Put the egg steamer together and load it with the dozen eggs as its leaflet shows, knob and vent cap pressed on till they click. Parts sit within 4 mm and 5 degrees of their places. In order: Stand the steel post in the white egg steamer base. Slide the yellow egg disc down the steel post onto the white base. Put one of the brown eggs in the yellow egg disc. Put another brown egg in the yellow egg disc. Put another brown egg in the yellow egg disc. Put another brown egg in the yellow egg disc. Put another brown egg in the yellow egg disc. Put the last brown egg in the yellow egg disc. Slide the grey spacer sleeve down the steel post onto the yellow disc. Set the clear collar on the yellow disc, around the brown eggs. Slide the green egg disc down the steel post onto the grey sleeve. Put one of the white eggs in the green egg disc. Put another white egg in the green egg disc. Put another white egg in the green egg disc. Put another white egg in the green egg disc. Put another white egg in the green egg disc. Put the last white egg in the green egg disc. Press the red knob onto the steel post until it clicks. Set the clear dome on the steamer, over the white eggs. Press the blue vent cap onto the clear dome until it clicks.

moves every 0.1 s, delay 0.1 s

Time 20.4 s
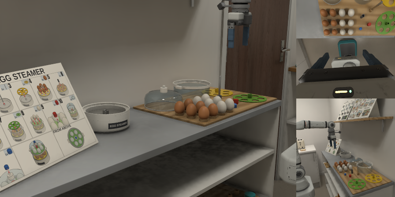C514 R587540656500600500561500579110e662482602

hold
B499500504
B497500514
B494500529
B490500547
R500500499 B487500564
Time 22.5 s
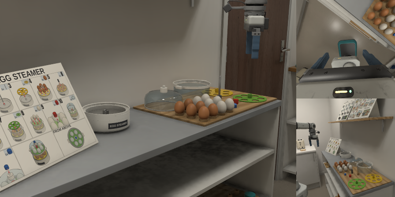C514 R585540590500600500507500600110e677483587

hold
hold
R500500501
hold
hold
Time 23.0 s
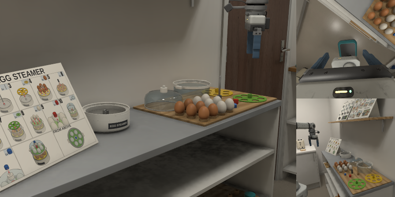C514 R585540589499600500506500600110e678482587

B500500500
B502500502
B508500509
B517500519
B525501532
R498501499 B533501545
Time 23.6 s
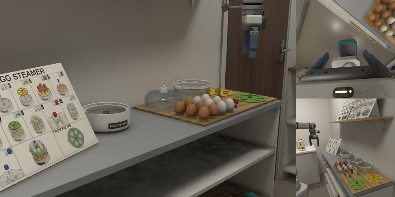C514 R581540588499600500505500600110e675482587

R500500499 B540502557
B546503567
B551504574
R500500500 B554505581
B556507585
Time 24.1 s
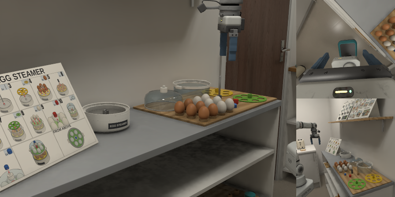C514 R559540572499600500491500600110e654482585

B555507586
B553509582
B551511574
B546510566
B540511553
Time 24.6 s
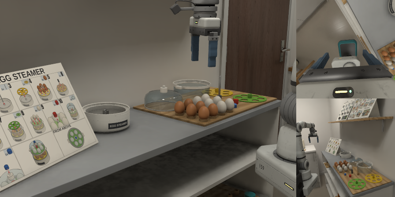C514 R537540543500600500468500595110e627482577

B534513534
B525513521
B515514511
R501499503 B507515497
hold
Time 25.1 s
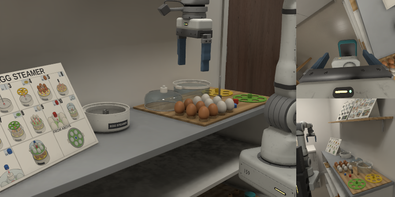C514 R530540527500600500456500590110e611482571

hold
R501499501
hold
hold
hold
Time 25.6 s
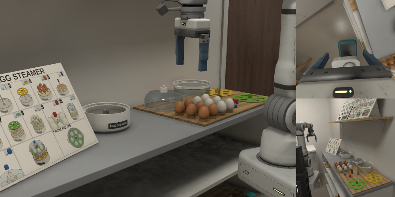C514 R529540527500600500457500590110e610482571

R504503514500500499460 B500500500
R509506529501500498460
R512508543501500497460
R516509551502499497460
R517510554502499497460
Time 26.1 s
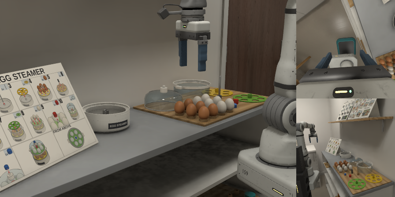C514 R532543540503600501457501590087e615483572

R515511554502499496460
R516511555502500496460
R516511555503500497460
R516511555503499497500
R516510555503499496500
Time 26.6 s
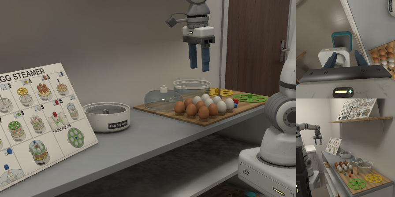C514 R540548568508600503456501590053e626484572

R516510556503499496500
R516511556503500496500
R516511555503500497500
R515511555503499497500
R516510556503499496500
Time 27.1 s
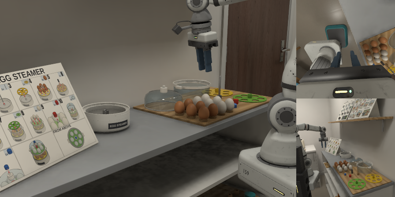C514 R548554597514599507455500589030e627484565

R516511556503499496500
R516511556503499496500
R516511555503499496500
R516511556503499496500
R515511556503499496500
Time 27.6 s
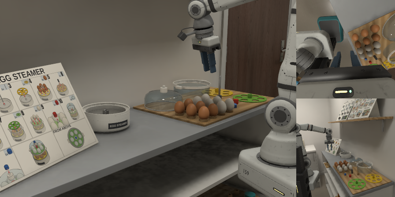C514 R556560625521597510454501589030e618483565

R515511556503500496500
R516511556503500496500
R516511556503499497500
R516511556503499497500
R516511556503499496500
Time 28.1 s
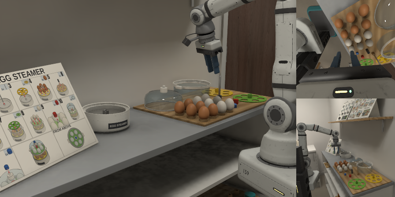C514 R564565653526596514453500588030e606483575

R515511556502499496500
R515511556503499496500
R516511556503499496500
R516511556503499496500
R515511556503499496500
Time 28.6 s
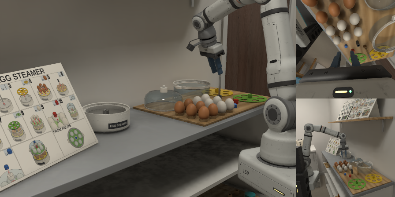C514 R572571681532593517452501588030e596486593

R515511556503499496500
R515511556503499497500
R515511556503499497500
R515511554503499496500
R512509545
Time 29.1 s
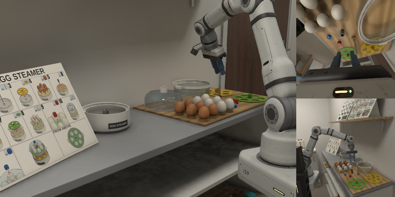C514 R579576710537590521451500587030e591494614

R509507535501500498500
R505503520
hold
hold
hold
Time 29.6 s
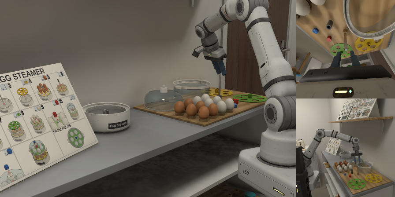C514 R583579722539589521451501587030e590502626

hold
hold
hold
R499500500
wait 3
R500511500
R499521500
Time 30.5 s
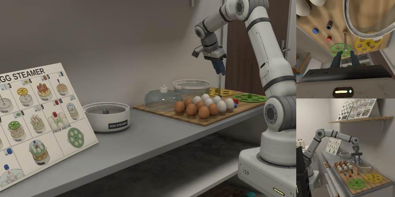C514 R582579722539589522451500587030e590502626

R499526500
R499522501
R500514500
hold
R500500500501500500500
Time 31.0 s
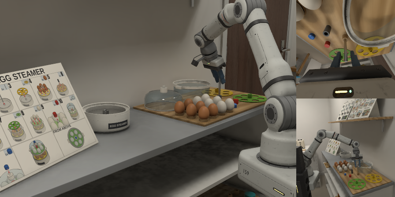C514 R582589722539589522451501587030e589504628

R500499500
hold
hold
hold
R500500500500500500470
hold
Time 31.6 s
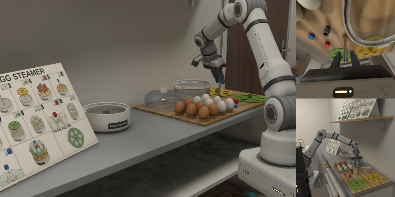C514 R582589722539589522451500587030e589504628

hold
hold
hold
hold
R500492500
R500478500
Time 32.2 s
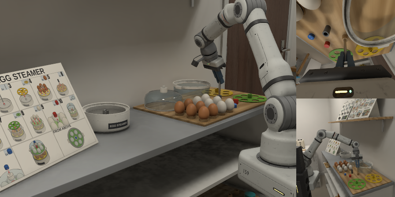C514 R582589722540589523451500587009e589504628

R496467497
R490465492
R479472484
R467481475
R457489467
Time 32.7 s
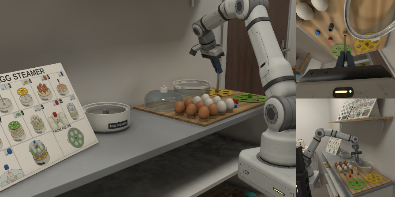C514 R578575719539589523451499587009e589500623

R453494464
R454496464
R454496465
R454497465
R454497464
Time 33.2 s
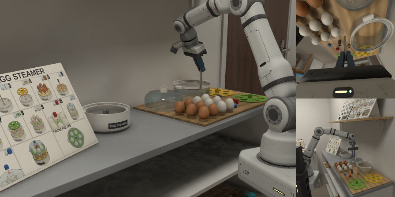C514 R555572701540589523451499587009e582497613

R454497464
R454497465
R454498465
R454498465
R454499464
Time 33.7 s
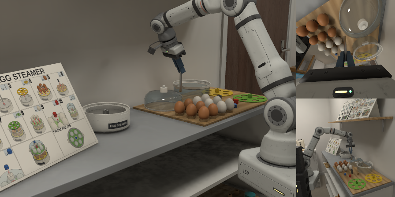C514 R532570682540589523451500587009e573497606

R454500464
R454501465
R454501465
R454501465
R454500464
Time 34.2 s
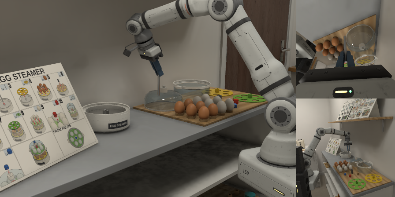C514 R508570663540589523451500587009e561501601

R454501464
R454501465
R454502465
R454502464
R455503464
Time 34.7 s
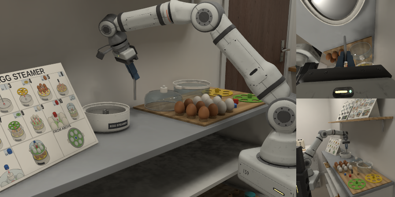C514 R484570644540589523451500587009e546510596

R455504465
R459505469
R467505474
R479503483
R491501492
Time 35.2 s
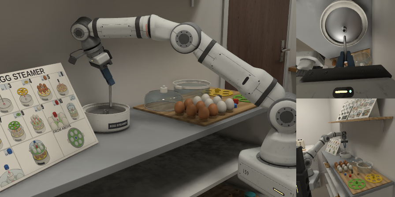C514 R463572627540589523451500587009e529527591

hold
hold
hold
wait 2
R501499501
hold
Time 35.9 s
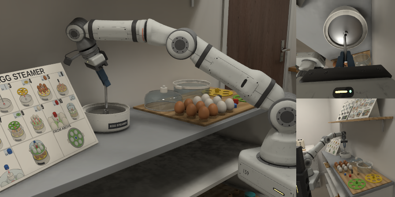C514 R460573625539589522451500587009e527530590

hold
hold
R498501502
R497503503
R498507503
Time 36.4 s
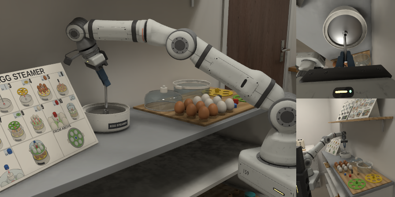C514 R460573626539589522451500587009e527530591

R500509501
R500509500
R500510500
R500511500
R500509500
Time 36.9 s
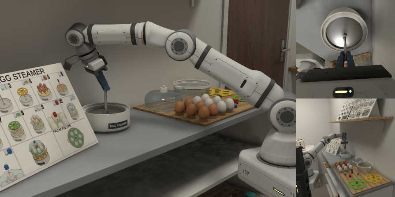C514 R460578626540589522451500587009e526531591

R500505500
hold
hold
R500502500500500499527
hold
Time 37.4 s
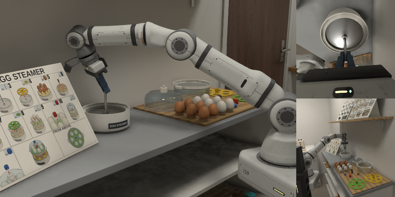C514 R460579626539589523451500587009e526531591

hold
hold
hold
hold
R500498500
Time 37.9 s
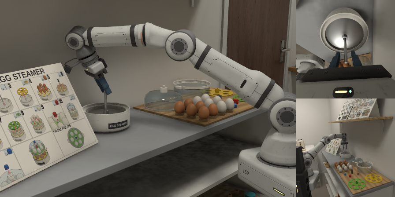C514 R459580626540589523451500587036e526531591

R501487501
R504477505
R515476516
R526484527
R535492536
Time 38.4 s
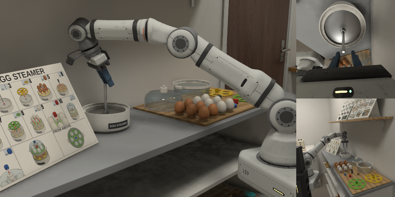C514 R463572630540589523451500587036e528529592

R539498541
R541501543
R541502543
R540503542
R540503542
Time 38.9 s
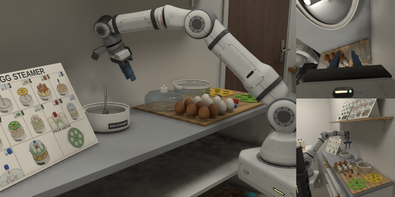C514 R483572652540589522451500587036e543514600

R541503543
R541503543
R540505543
R540505542
R540505542500500500500
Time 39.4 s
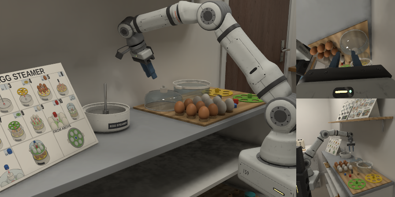C514 R504574674540589522451500587036e554508608

R541505542
R540506542
R540507542
R540507543
R541507543
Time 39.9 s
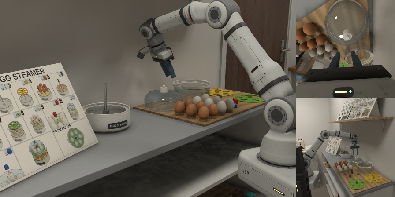C514 R525577697540589522451501587036e563507617

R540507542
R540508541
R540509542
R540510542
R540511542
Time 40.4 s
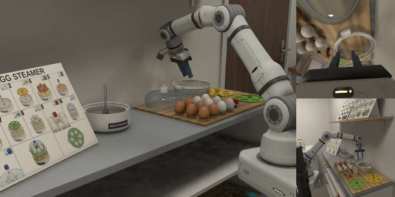C514 R545581719540589522451500587036e571511629

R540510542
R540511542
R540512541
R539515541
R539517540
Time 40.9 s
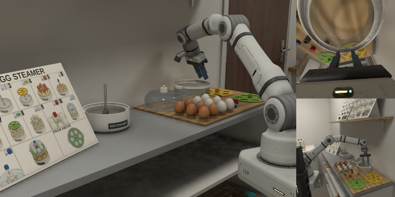C514 R566587741540589522451501587036e578521642

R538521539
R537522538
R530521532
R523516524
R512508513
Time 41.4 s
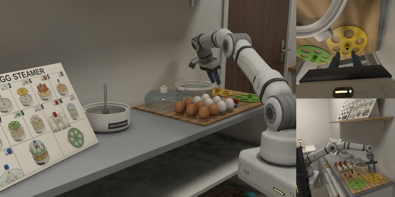C514 R583598760540589522451501587036e585539657

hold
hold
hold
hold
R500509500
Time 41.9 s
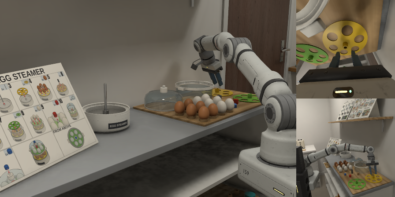C514 R585599762540589522451500587036e586544660

R499517500
R499521500
R499517500
R500510500
hold
